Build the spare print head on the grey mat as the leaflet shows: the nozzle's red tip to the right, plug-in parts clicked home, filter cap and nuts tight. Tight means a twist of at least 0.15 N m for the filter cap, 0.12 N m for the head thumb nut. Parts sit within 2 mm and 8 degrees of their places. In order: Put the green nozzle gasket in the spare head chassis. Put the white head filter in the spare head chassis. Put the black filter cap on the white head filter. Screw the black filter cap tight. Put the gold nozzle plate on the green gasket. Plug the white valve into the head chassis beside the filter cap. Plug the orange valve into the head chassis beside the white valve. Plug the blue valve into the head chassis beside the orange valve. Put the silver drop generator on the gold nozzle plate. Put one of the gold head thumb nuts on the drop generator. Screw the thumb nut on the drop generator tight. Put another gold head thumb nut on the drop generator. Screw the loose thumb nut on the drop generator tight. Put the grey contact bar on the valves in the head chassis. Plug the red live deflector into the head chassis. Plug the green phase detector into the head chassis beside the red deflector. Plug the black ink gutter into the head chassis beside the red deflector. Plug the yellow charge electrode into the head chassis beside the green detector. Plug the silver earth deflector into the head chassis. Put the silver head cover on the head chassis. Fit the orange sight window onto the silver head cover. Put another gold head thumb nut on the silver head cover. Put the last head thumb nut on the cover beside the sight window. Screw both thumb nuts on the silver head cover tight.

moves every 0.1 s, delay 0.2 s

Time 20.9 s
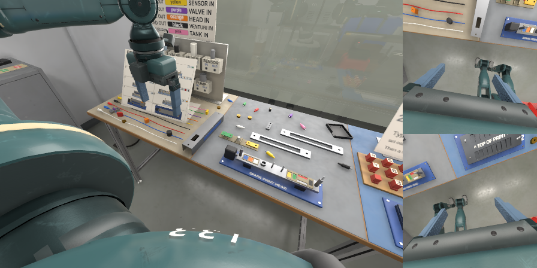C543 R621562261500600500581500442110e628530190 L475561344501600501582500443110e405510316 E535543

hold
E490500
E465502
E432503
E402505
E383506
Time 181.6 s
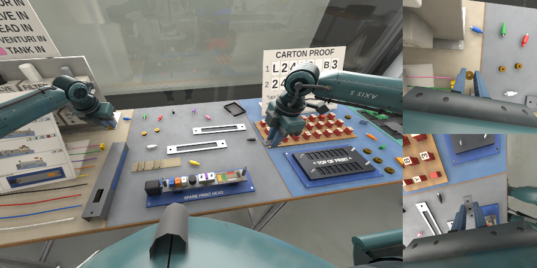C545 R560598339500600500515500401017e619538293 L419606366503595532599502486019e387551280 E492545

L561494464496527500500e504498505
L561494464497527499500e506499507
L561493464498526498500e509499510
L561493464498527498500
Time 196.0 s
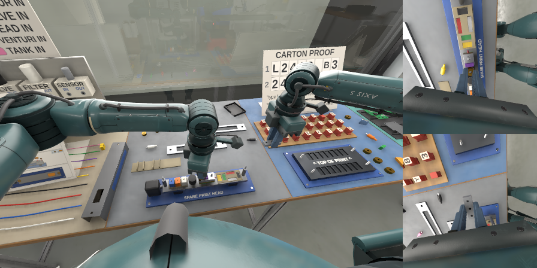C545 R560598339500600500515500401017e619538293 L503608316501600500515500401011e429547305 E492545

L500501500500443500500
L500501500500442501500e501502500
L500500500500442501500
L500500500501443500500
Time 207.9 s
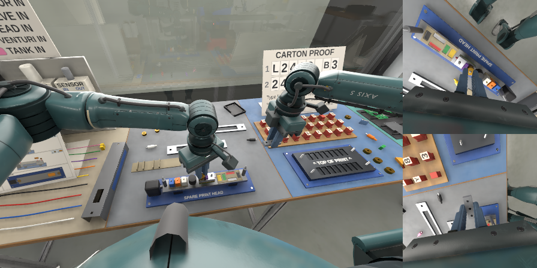C545 R560598339500600500515500401017e619538293 L503609316501600500432500427011e429543305 E492545

L500500500501442500500e500500500
L500500500500442500500
L500500500500442500500
L500501500500442500500e500502500
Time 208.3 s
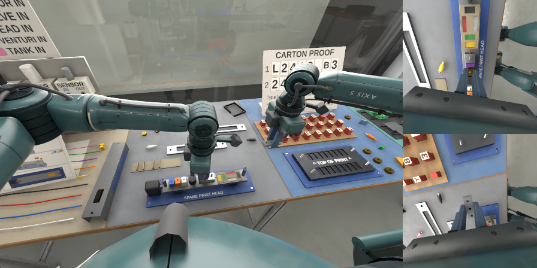C545 R560599339500600500515500401017e619538293 L503609316500600500525500403011e429543305 E492545

L500500500500443500500
L500500500500442500500
L500500500500442500500e501502500
L500500500500442500500
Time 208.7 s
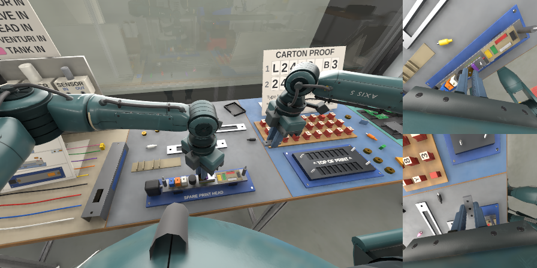C545 R560598339500600500515500401017e619538293 L503609316500600500586500448011e429544305 E492545

L500500500501442500500e500500500
L500501500501442500500
L500500500500442500500
L500500500500441500500e501502500
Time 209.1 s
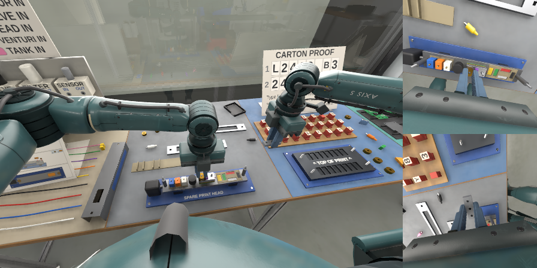C545 R560598339500600500515500401017e619538293 L503609316500600500590500544011e429545305 E492545

L500500500500442500500
L500500500500446500500
L500501500500467500500
hold
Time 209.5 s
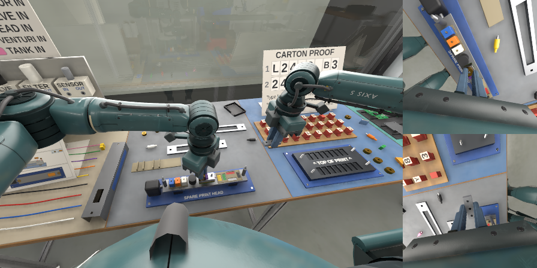C545 R560598339500600500515500401017e619538293 L503609316500600500533500594011e429547305 E492545

hold
hold
L500503500500500500500
L500506500500504500500
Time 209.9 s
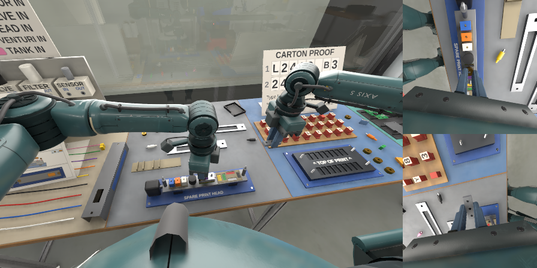C545 R560598339500600500515500401017e619538293 L503609316501600500514500599011e429547305 E492545

L500505500500525500500e500499500
L500505500500547500500e502495501
L500505500500557500500
L499505500500558500500
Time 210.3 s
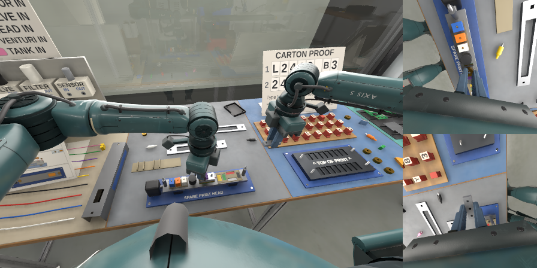C545 R560598339500600500515500401017e619538293 L503610317501600500549500587011e429546305 E492545

L499505500500558500500
L499505500500558501500e500498500
L499505501500559501500e501497500
L499505501499559500500e500499500
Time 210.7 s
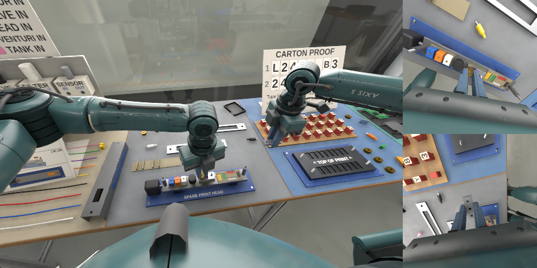C545 R560598339500600500515500401017e619538293 L503609316501600500598499518011e429545306 E492545

L499505501499559500500e499500500
L499505502500559500500e500500500
L499505502500559500500e500499500
L499505502500559500500e500499500
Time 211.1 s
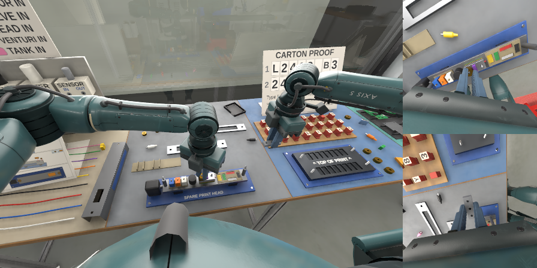C545 R560598339500600500515500401017e619538293 L503610316501600500576499435011e429544306 E492545

L499505502500559500500e500500500
L500505502500559500500e500500500
L500505502500558500500e500500500
L500505503500558500500e500500500
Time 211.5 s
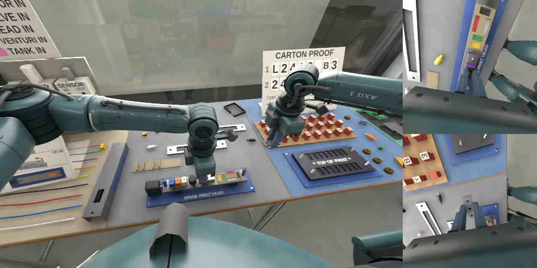C545 R560599339500600500515500401017e619539293 L503611316500600500485500401010e429544306 E492545

L500505502500559500500e500500500
L501505502500559500500e500501500
L501505502500559499500e501499501
L501505502500556499500
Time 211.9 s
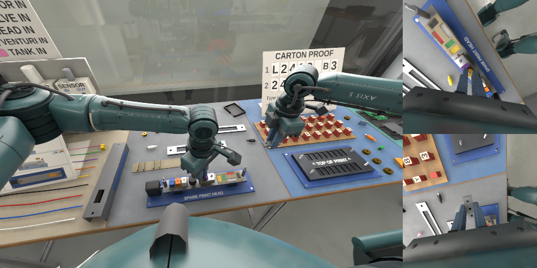C545 R560599339500600500515500401017e619539293 L503611316500600500420500440010e430543306 E492545

L501505502500542500500
L501505502500527500500
L501505501500521500500
L501505501500520500500
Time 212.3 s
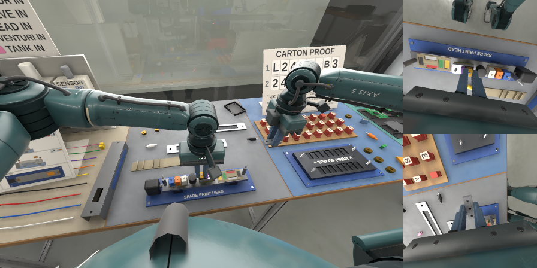C545 R560597339500600500515500401017e619538293 L503609316500600500400500500010e430540306 E492545

L501505501500520500500
L501505501500523500500e501500500
L501505501500536499500e500500500
L501505501500551499500e500500500
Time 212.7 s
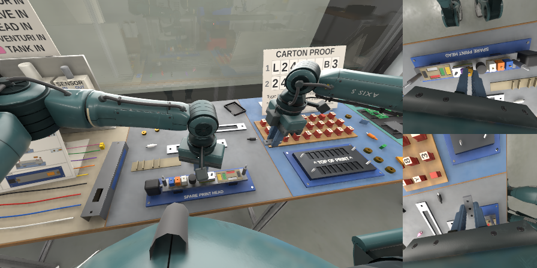C545 R560598339500600500515500401017e619538293 L502609316500600500405500531010e430541306 E492545

L501505500500557500500e502500501
L501505500500554500500e502501500
L501505500499535500500
hold
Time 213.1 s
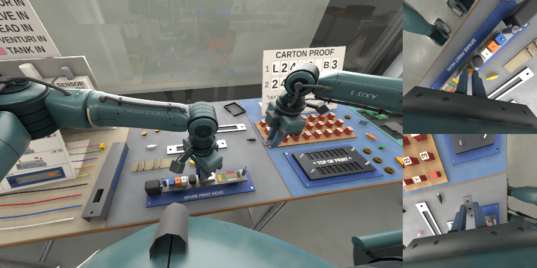C545 R560598339500600500515500401017e619538293 L503610317501600500456500590011e430540306 E492545

L499505499500503500500
hold
hold
L499501499
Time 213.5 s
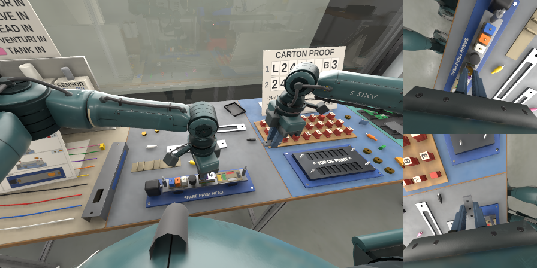C545 R560598339500600500515500401017e619538293 L503610317501600500466500594011e430541306 E492545

L499497499500496501500
L499496500500477501500
L500498500500456500500
L500501500500447500500e501499500
L500501500500446500500
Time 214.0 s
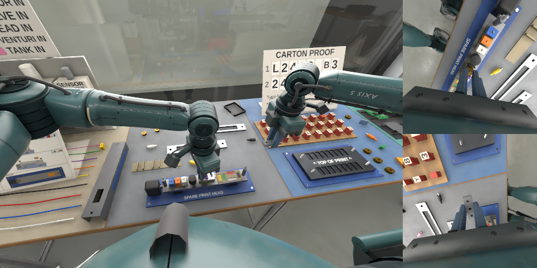C545 R560598339500600500515500401017e619538293 L503609316500600500444500583011e430541306 E492545

L500500500501446500500
L500500500501445500500
L500500500500446500500e501500501
L500501500500446500500
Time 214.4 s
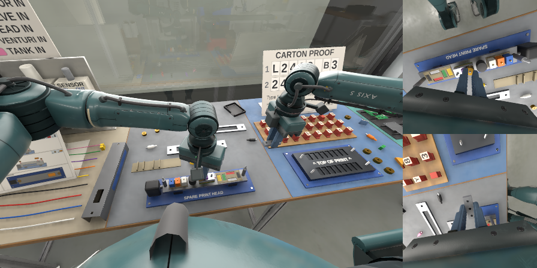C545 R560599339500600500515500401017e619538293 L503609316501600500400501504011e429541305 E492545

L500501500500445500500e501500501
L500500500500449500500
L500500500500469500500
hold
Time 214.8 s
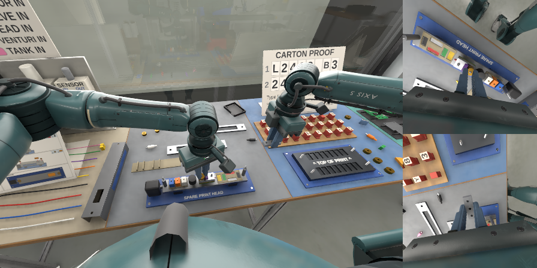C545 R560598339500600500515500401017e619538293 L503609316501600500423501436011e429541306 E492545

hold
L500500500500500500500
hold
L500501500
L500504500
L500506500500504500500
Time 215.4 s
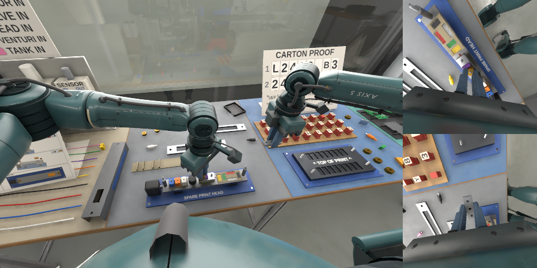C545 R560598339500600500515500401017e619538293 L503609316501600500436501423011e429541305 E492545

L500505500500523500500
L500505500500544500500e502498501
L499505500500554501500
L500500501500500500500
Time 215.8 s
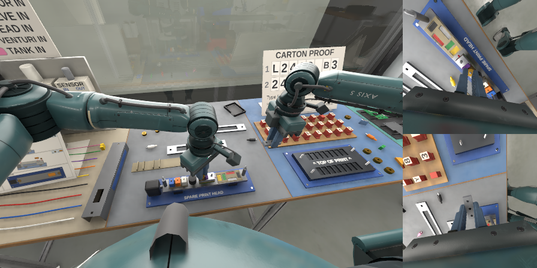C545 R560598339500600500515500401017e619538293 L503610317501600500419501441011e430541306 E492545

hold
R500500500
hold
hold
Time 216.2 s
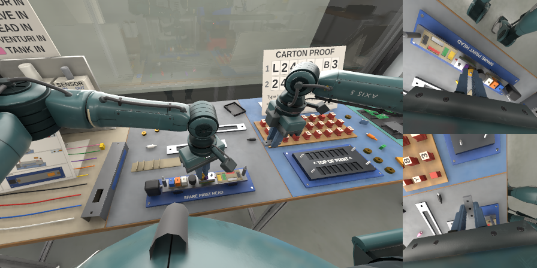C545 R560598339500600500515500401017e619538293 L503609317501600500414501449011e430541306 E492545

hold
L499499499
L498497499500496501516
L497497501500477501500
L497499502500457500500e498499500
L497500501500448500500
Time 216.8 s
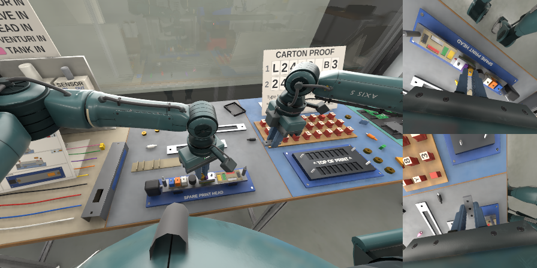C545 R560598339500600500515500401017e619538293 L502609316500600500418500443011e429541305 E492545

L498500499500446500500e498500500
L499500497500446500500
L500500497500446501500e501500501
L501500498500446501500
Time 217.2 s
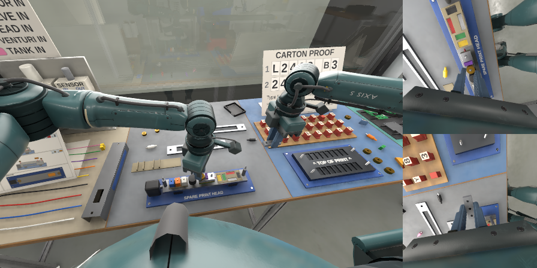C545 R560599339500600500515500401017e619538293 L501609316500600500483500401027e428541305 E492545

L501501498501450500500
L500504499501469500500e499500500
L500507500500490500500
hold
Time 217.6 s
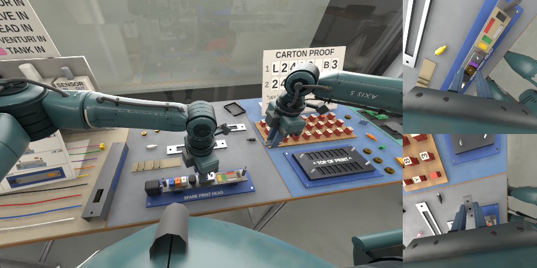C545 R560598339500600500515500401017e619538293 L502609315500600500555500417027e428541305 E492545

L500502500500500500491
L500500500
hold
L500500500500500500491
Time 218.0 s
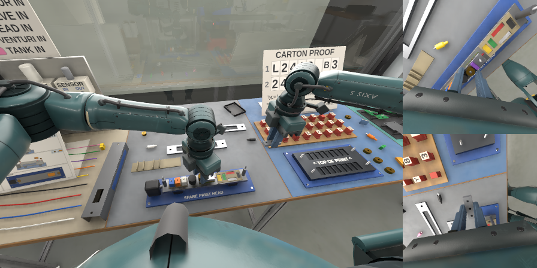C545 R560598339500600500515500401017e619538293 L502611315500600500559500419022e429542305 E492545

hold
hold
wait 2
L500500501500509500500
L499500501500518500500
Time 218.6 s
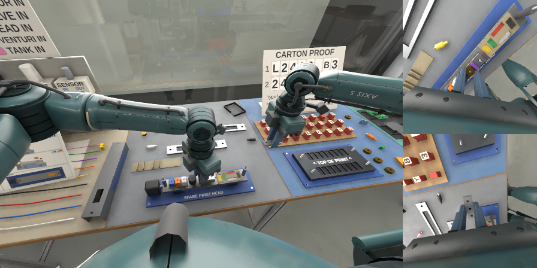C545 R560598339500600500515500401017e619538293 L502611315500600500559500419019e429542305 E492545

L499500501500521500500
L499500501500519500500
L500500501500514500500
L500500501500509500500
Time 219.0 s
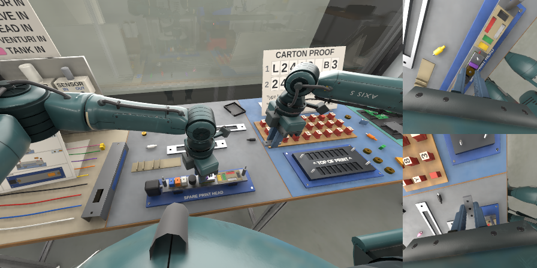C545 R560598339500600500515500401017e619538293 L501611316500600500533500406018e429542305 E492545

L500500501500507500500
L499500501500507500500
L499500500500507500500
L500500500500499500500
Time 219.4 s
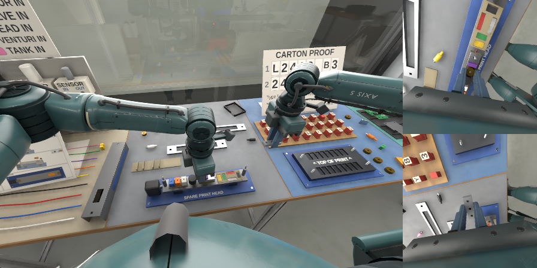C545 R560598339500600500515500401017e619538293 L501611316500600500523500403018e428542305 E492545

hold
hold
hold
hold
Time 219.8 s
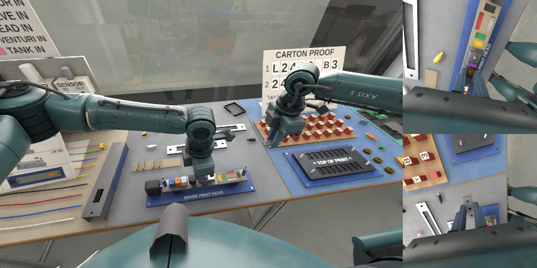C545 R560598339500600500515500401017e619538293 L501611316500600500522500403018e428542305 E492545

L500500501500513500500
L500500502500525500500
L499500502500519500500
L499500501
hold
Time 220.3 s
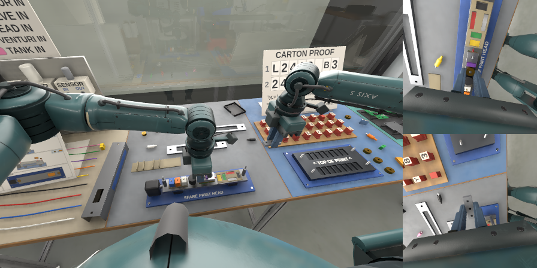C545 R560598339500600500515500401017e619538293 L502611316500600500501500400019e428542305 E492545

hold
L500500501501500501510
L500500501501500501508
hold
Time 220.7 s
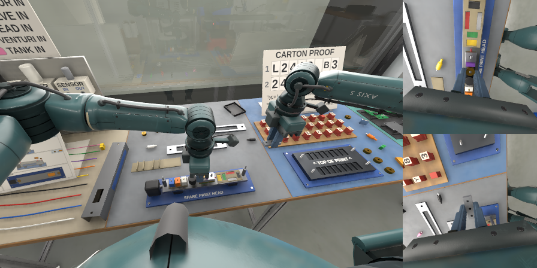C545 R560598339500600500515500401017e619538293 L501611316500600500499500400020e429542305 E492545

hold
L500492499
L500477500500499500500
L491471498500498500500
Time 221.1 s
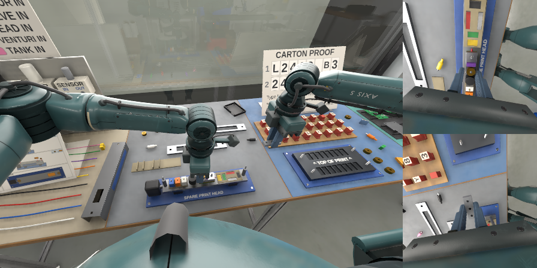C545 R560598339500600500515500401017e619538293 L501608316499600500499500400027e429542305 E492545

L475475494500496500500e475484493
L459484491499495499500e458487486
L447496488499494500500
L441503486500494500503
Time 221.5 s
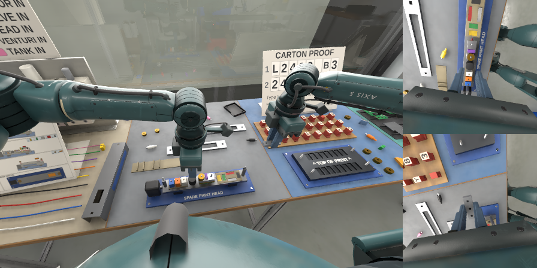C545 R560599339500600500515500401017e619538293 L491599314500600500504500400027e417535302 E492545

L438504486500494500500
L438505486499495500500
L438505486499495501500e451500454
L438505485500494501500e455500448
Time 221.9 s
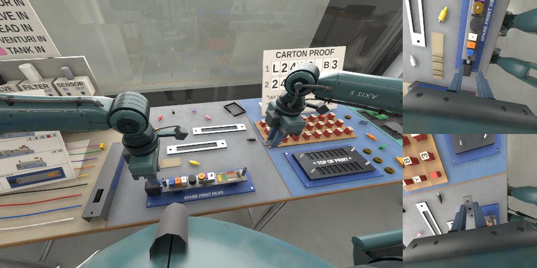C545 R560598339500600500515500401017e619538293 L464600308501600500513500401030e393536287 E492545

L438504485500494500500e458503441
L438504486499495500500
L439505486499495501500
L439505486499494501503
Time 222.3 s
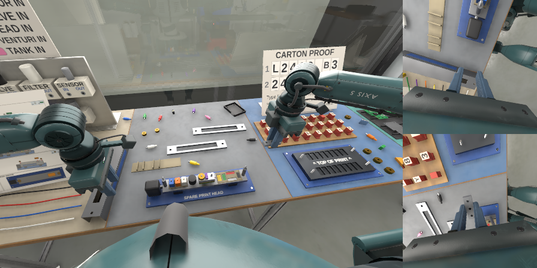C545 R560599339500600500515500401017e619538293 L436603302501600500521500402030e374538261 E492545

L438504486500494500500
L438504486500494500500
L438504486500494501500
L438504487500495501500
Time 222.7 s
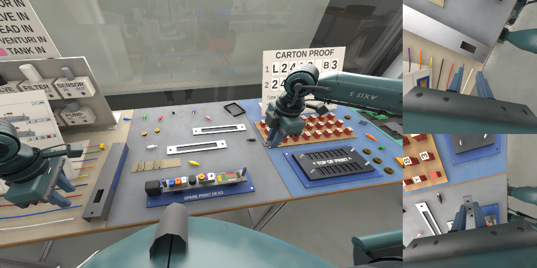C545 R560599339500600500515500401017e619538293 L409605295501600500530500405030e367541233 E492545

L438504487499495501500
L439504487499494501500e505505470
L439505486500494500500e506506475
L439504486500494500500e504504481
